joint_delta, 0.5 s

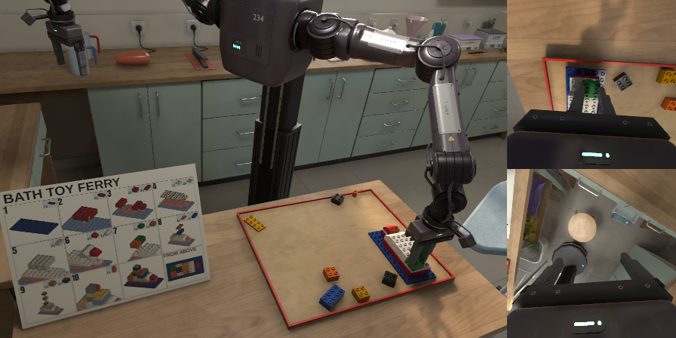R joints -34 140 25 90 -68 40 124, 512 -370 360, 0 0 -100, 0 -100 0, 110. L joints 59 98 -98 72 -53 15 -55, 239 683 76, 0 1 -100, 82 -57 0, 25. Torso joints 849. Base. Camera 1053 685 779, -68 -46 -57, -60 79 8

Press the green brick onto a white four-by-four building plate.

R503499500502499499500500 L501502509500486501493494 B500500500
